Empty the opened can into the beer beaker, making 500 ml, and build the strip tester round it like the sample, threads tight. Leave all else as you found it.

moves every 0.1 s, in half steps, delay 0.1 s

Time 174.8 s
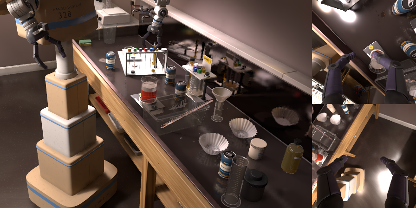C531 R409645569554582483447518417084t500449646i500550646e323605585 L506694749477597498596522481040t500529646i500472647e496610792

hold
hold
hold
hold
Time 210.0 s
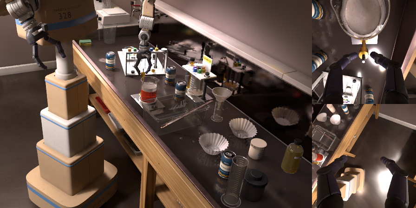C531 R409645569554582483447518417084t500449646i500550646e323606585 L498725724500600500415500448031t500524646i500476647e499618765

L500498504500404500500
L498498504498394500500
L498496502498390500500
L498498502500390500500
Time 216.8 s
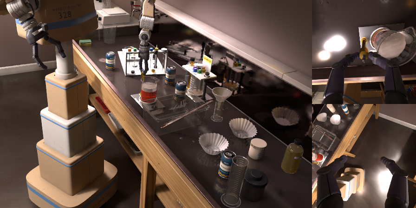C531 R409645569554582483447518417084t500449646i500550646e322605585 L498725724500600500542500409018t500517645i500483646e499619765

L498496502500522500500e500504498
L498496502500518500500
hold
hold
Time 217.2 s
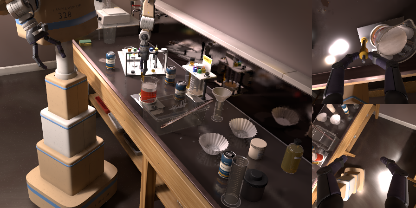C531 R409645569554582483447518417084t500449646i500550646e322605585 L498725724500600500529501404018t500517645i500483646e499619765

hold
L498496502498520500500
L498496502500534500500
L498496502500528498500
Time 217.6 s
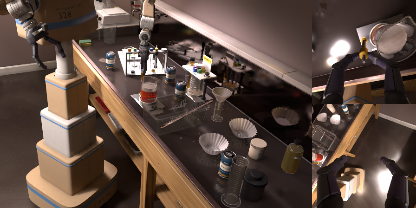C531 R409645569554582483447518417084t500449646i500550646e322605585 L498725724500600500521500402018t500517645i500483646e499619765

hold
hold
L498496502500520500500
L498496502500536500500
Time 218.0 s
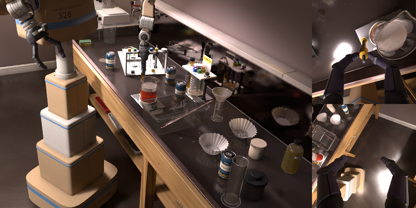C531 R409645569554582483447518417084t500449646i500550646e322605585 L498725724500600500513500401018t500517645i500483646e499618765

L496496502498530502500
hold
L494496503500504500500
hold
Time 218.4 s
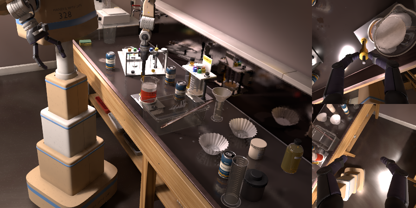C531 R409645569554582483447518417084t500449646i500550646e322605585 L499725724500600500499500400017t500517645i500483646e499618764

hold
Lt500477489i500534482
Lt500492497i500513496
Lt500501500i500499500
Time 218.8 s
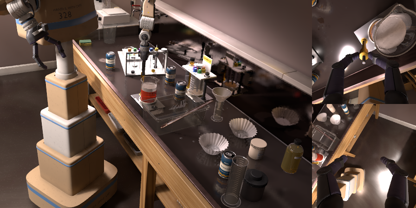C531 R409645569554582483447518417084t500449646i500550646e322605585 L499725724500600500499500400018t500517645i500483646e499618764

Lt500503500i500497500
Lt500504500i500496500
L496498502
hold
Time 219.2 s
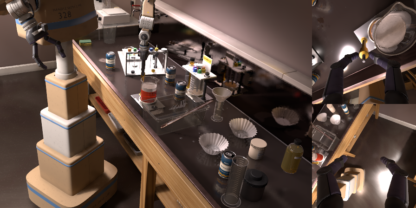C531 R409645569554582483447518417084t500449646i500550646e322605585 L498725724500600500498500400025t500521645i500479647e499618764

Lt500501500i500498500
Lt500501500i500498500
L498490504t500502501
L498478504
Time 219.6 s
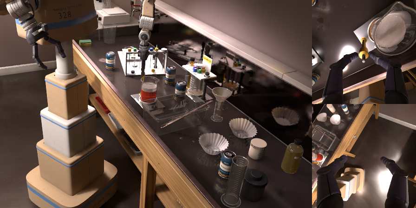C531 R409645568554582483447518417084t500449646i500550646e322605585 L498725724500600500497500400029t500523645i500477647e499618764

L500462502i500499500
L500452502
L498458502
L498470502
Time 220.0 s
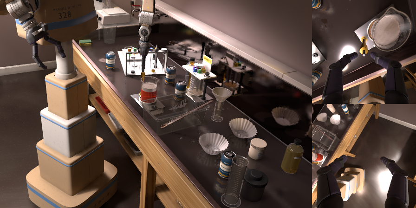C531 R409645569554582483447518417084t500449646i500550646e322605585 L498716724500600500497500400032t500524646i500476647e499612766

L500484502
L498494504
hold
hold
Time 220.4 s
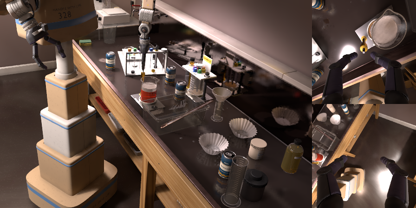C531 R409645568554582483447518417084t500449646i500550646e322605585 L498714724500600500497500400032t500524646i500476647e499611767

L500492504498492502500t500504500i500496500
L500488504498480504500
L501480508497462506500
L501474512497448508500
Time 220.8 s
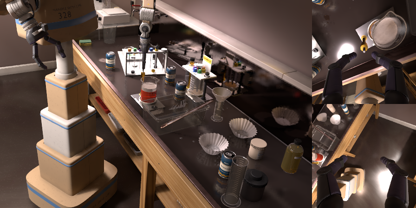C531 R409645568554582483447519417084t500449646i500550646e322605585 L498712724498600499513499401039t500528646i500473647e499611770

L504476524499440508500
L509480531501436508500
L512486539503434510500
L515490545507434509500
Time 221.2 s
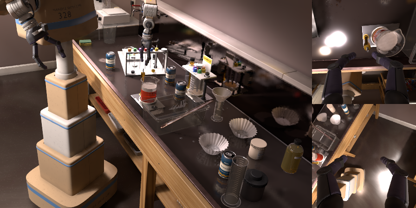C531 R409645569554582483447519417084t500449646i500550646e322605585 L500708729493600497551501414040t500528646i500472647e499610776

L515492549509434507500
L517492553509434507500
L516494555509436507500
L516494555509436505500
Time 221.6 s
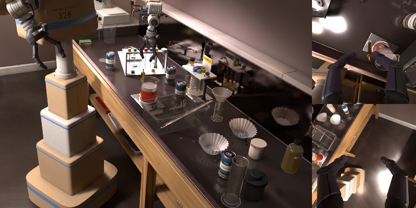C531 R409645569554582483447518417084t500449646i500550646e322605585 L504707740488599498588510454040t500528646i500472647e497611787

L516496557511436505500e493496529
L518496558511436505500
L518496558510434503500
L516496559510434503500
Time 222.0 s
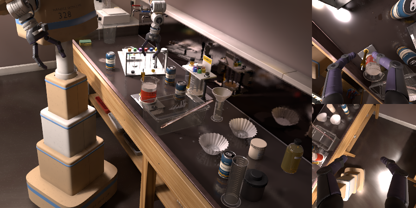C531 R409645569554582483447518417084t500449646i500550646e322605585 L507706751485599498599515494040t500528646i500472647e495611792

L514496561510434503500
L516496561510436503500
L514496561510436503500
L514496561510434501500
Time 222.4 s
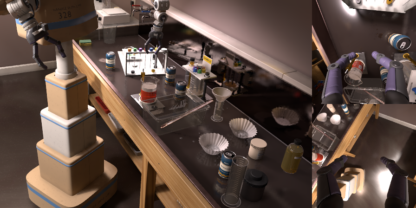C531 R409645569554582483447518417084t500449646i500550646e323605585 L511706765483599498587515547040t500528646i500472647e491612802

L512496563510432501500
L512496563510432501500
L512496561508434499500
L512496559508436499500
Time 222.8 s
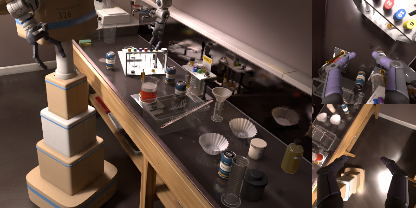C531 R409645569554582483447518417084t500449646i500550646e323605585 L514706778484599496553511584040t500528646i500472647e487613809

L512498561508436499500
L510498563508434499500
L508498561508434499500
L508496559508434499500
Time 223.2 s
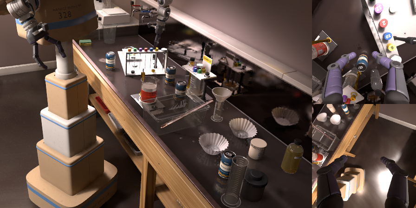C531 R409645569554582483447518417084t500449646i500550646e323605585 L517706791486599495507506600040t500528646i500472647e483614815

L506498562508434497500
L505498564508434497500
L505500566508434497500
L503502568508434497500
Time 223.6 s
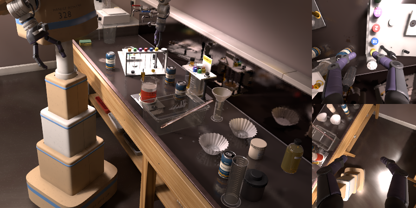C531 R409645569554582483447518417084t500449646i500550646e323605585 L519706803490599494465502594040t500528646i500472647e480614819

L501504566508434495500
L499504566508434495500
L497506569508434495500
L497508571508436495500
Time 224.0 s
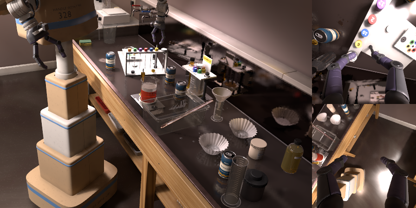C531 R409645569554582483447518417084t500449646i500550646e323605585 L520707817495600496425499566040t500528646i500472647e475615823

L497512565507440493500
L496518557507448493500
L495520535506468495500
L497520514502488498500
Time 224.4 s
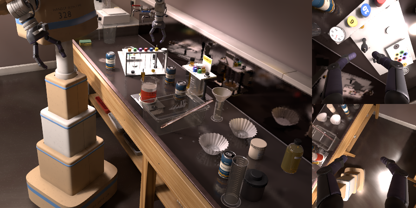C531 R409645569554582483447518417084t500449646i500550646e323605585 L519711830499600499405500530040t500528646i500472647e472615825

L498516502
L498510498
hold
hold
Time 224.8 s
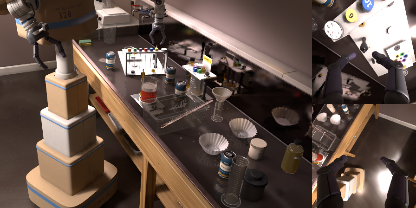C531 R409645569554582483447518417084t500449646i500550646e323605584 L520715831500600500404500528040t500528646i500472647e473616825

hold
hold
hold
hold
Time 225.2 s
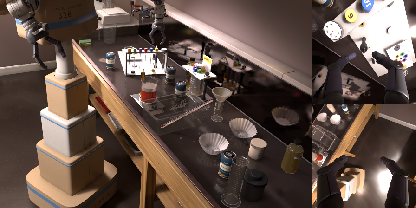C531 R409645569554582483447518417084t500449646i500550646e323605585 L520715831500600500404500528040t500528646i500472647e473616825

L496498498
hold
hold
hold
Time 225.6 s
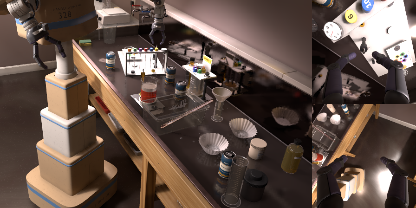C531 R409645569554582483447518417084t500449646i500550646e323605584 L519715831500600500404500528040t500528646i500472647e473616825

L498500498
L498504498
L498512498
L500520496500498500500
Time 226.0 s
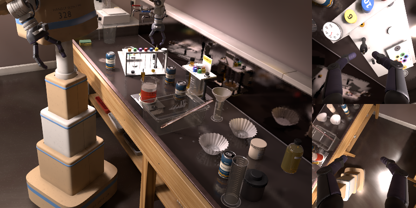C531 R409645569554582483447518417084t500449646i500550646e323605585 L519716830500600500404500528040t500528646i500472647e473616825

L500528496
L498530498
L496528500
L496522500
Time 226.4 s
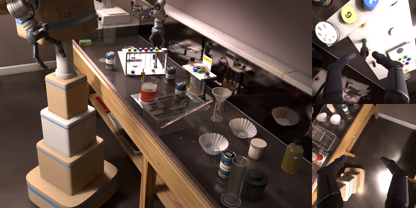C531 R409645569554582483447518417084t500449646i500550646e323605584 L520722830499600500404500527040t500528646i500472647e476618822

L498512500
L498504500
hold
hold
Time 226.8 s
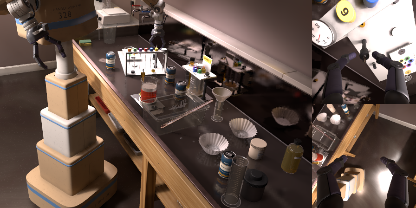C531 R409645569554582483447518417084t500449646i500550646e323605585 L520725830500600500404500527040t500528646i500472647e477620821

hold
Lt500494500i500505500
hold
Lt500494500i500505500
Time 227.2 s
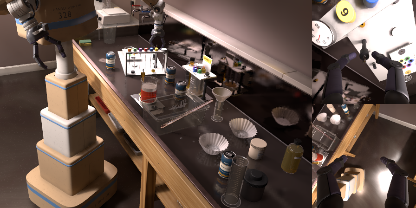C531 R409645569554582483447518417084t500449646i500550646e323605585 L520725830500600500404500528035t500526646i500474647e477620821

Lt500494500i500505500
Lt500494500i500505500
Lt500494500i500505500
Lt500494500i500506500
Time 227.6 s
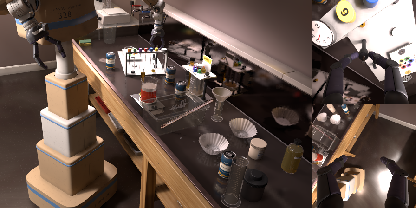C531 R409645569554582483447518417084t500449646i500550646e323605585 L520725830500600500404500527022t500518647i500479647e477620821

Lt500495498i500508497
Lt500488494i500520492
Lt500481490i500530485
L498496500t500479489i500531484
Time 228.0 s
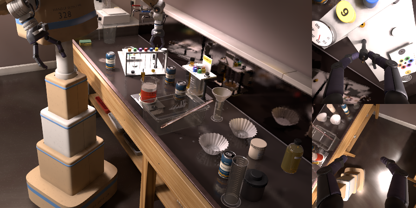C531 R409645569554582483447518417084t500449646i500550646e323605585 L520725830500600500404500527019t500516646i500481647e477620821

L496492500t500479490
L496478500i500531485
L498456500t500482492i500528487
L506424499496496496500t500489496i500519493
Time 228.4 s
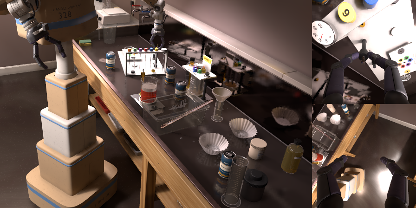C531 R409645569554582483447518417084t500449646i500550646e323605585 L520723830500600500404500527017t500515645i500482646e476619822

L522396500489488489500t500490497i500516494
L534382503482484484500t500488495i500520492
L545378505478480482500t500485494i500522491
L550382499476480480500t500482492i500525489
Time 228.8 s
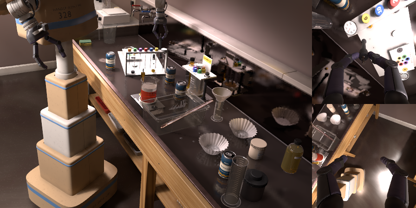C531 R409645569554582483447518417084t500449646i500550646e323605585 L526701830509599491402511519018t500516646i500482646e470614827

L555396484478484480500t500481491i500528487
L560414458484494484500t500479490i500531485
L563442423493508487500
L555466394501518492500
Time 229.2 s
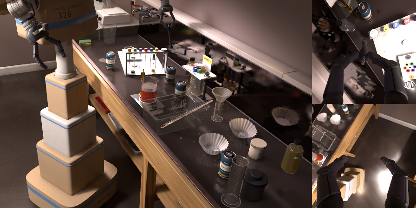C531 R409645569554582483447518417084t500449646i500550646e323605584 L540680822523595478404526510017t500515645i500482646e473611825

L546484379506524495500
L523498371512528501500
L502506359519532510500e552492440
Re502498502 L479508355522534516500e559476424
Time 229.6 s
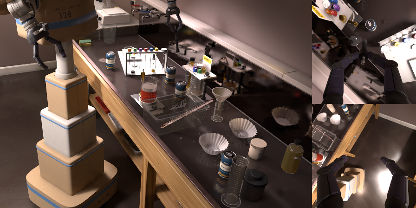C531 R409645569554582483447518417084t500449646i500550646e323605584 L547680798519596481407524528017t500515645i500482646e480611819

L464502349524534518500e559460408
L457492352524530518500e556452394
L457480356518524516500e547448385
L462470361511520511500e534444382
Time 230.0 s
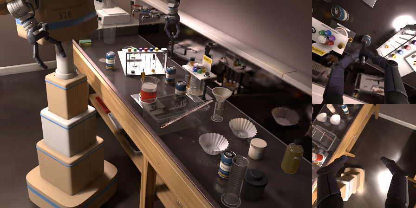C531 R409645569554582483447518417084t500449646i500550646e323605585 L540680767504600496415506552017t500515645i500482646e491604801

L469462372507514507500e517442390
L475462376502508504500e507446391
L478472382t500482492i500528487e502466397
L476484382t500483493i500526488e498482400
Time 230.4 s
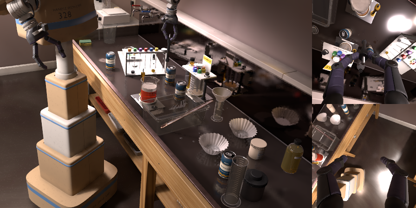C531 R409645569554582483447518417084t500449646i500550646e322605585 L534673739500600501419499559017t500515645i500482646e496592778

L470494384498496500500t500486494i500522490e494492402
L466498385498492500500t500491497i500515495e488498403
L460498385498488498500
L458498388498484498500
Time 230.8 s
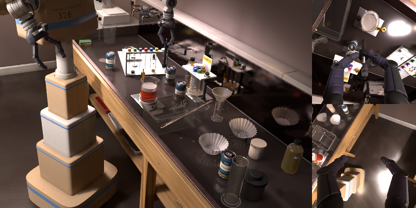C531 R409645568554582483447518417084t500449646i500550646e322605585 L528672713500600501417499556018t500516646i500481646e495589757

L459498390498480500500
L464514403500480502500
L477542430500480500500
L488574457498482500500t500488495i500518493
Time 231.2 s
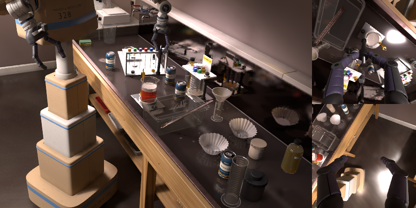C531 R409645568554582483447518417084t500449646i500550646e322605585 L520675691499600501410499543019t500516646i500481646e488593735

L492604481498484500500t500489496i500516494
L496622496498486498500t500487495i500520492
L498626504498488498500t500485493i500523490
L498614504498490498500t500483492i500526488
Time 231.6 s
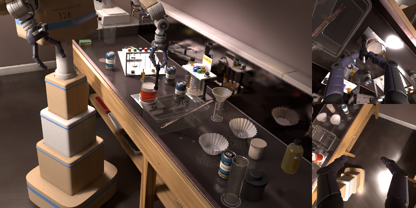C531 R409645569554582483447518417084t500449646i500550646e322605585 L519698686499600501405499532018t500516646i500481646e486608726

L498594504500492496500t500481491i500528486
L499572506t500480490i500531484
L499546506
L499526506i500531485
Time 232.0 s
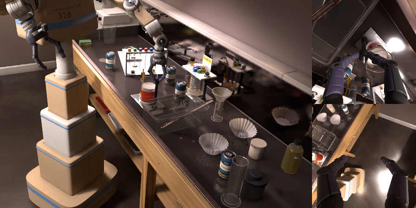C531 R409645568554582483447519417084t500449646i500550646e322605585 L519717685500600501404499528017t500515645i500482646e480625721

L499512508t500482492i500527487
L497504506t500489496i500519493
Lt500492497i500515495
Lt500491497
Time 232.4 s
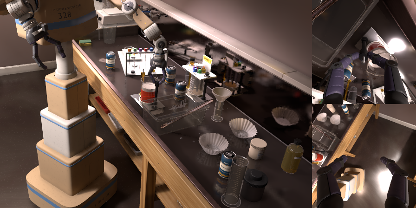C531 R409645569554582483447518417084t500449646i500550646e322605585 L519720685500600500404500528018t500516646i500482646e478630720

L497496506
hold
hold
hold
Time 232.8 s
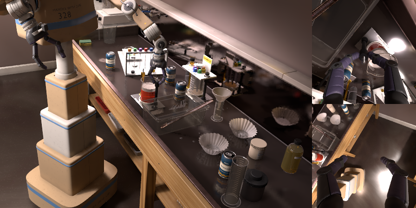C531 R409645568554582483447519417084t500449646i500550646e322605585 L519720685500600500404500528018t500516646i500482646e477630720

hold
hold
hold
hold
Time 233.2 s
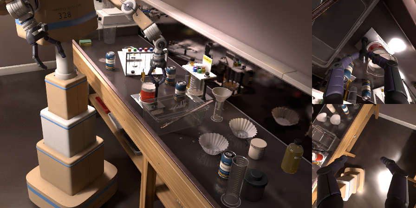C531 R409645568554582483447518417084t500449646i500550646e322605585 L519720685500600500404500528018t500516646i500482646e477630720

L495496507
L494496505
L492498503
L492498501
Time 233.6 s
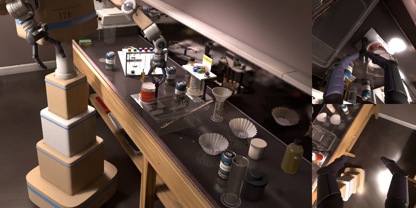C531 R409645568554582483447518417084t500449646i500550646e322605585 L519720685500600500404500528018t500516646i500482646e477630720

L492500503
L492502503
L494502505
L496502504
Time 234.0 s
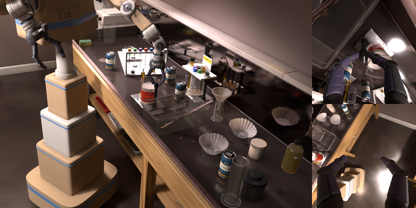C531 R409645568554582483447519417084t500449646i500550646e322605585 L518721684500600501404500528018t500516646i500482646e476631719

hold
L495498507
hold
hold
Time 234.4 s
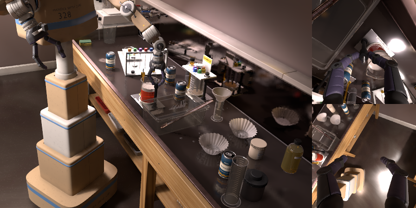C531 R409645568554582483447518417084t500449646i500550646e322605585 L518722684500600500404500528018t500516646i500482646e476632719

hold
hold
hold
hold
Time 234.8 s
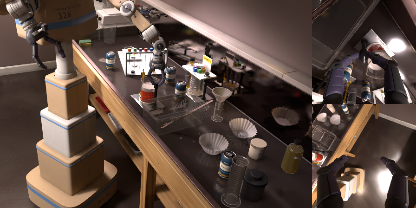C531 R409645568554582483447518417084t500449646i500550646e322605585 L518722684500600500404500528018t500516646i500482646e476631719

hold
hold
L495498509
L495500509
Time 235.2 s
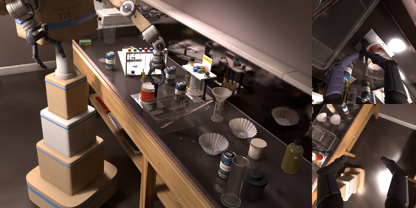C531 R409645568554582483447518417084t500449646i500550646e322605585 L518722684500600500404500528018t500516646i500482646e476631719

L495502511
L495504509t500488495i500518493
L495504509t500486494i500521491
Lt500484493i500524490
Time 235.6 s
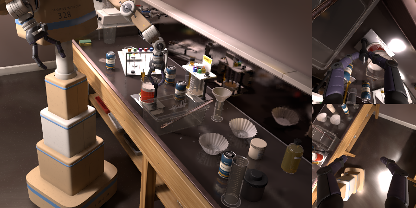C531 R409645568554582483447519417084t500449646i500550646e322605585 L518723685500600500404500528018t500516646i500482646e476632719

Lt500482492i500526488
Lt500480491i500529486
Li500530485
hold
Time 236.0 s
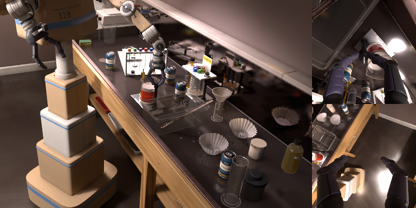C531 R409645568554582483447519417084t500449646i500550646e322605585 L518723685500600500404500528017t500516645i500482646e476632719

hold
L495498507
L495494507
L497490506
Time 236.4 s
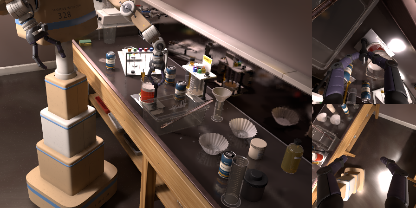C531 R409645568554582483447518417084t500449646i500550646e322605585 L518722685500600500404500528017t500516645i500482646e476632719

L498486504t500485494i500522491
L496482504t500491497i500514496
L494484505
L495490507i500514495
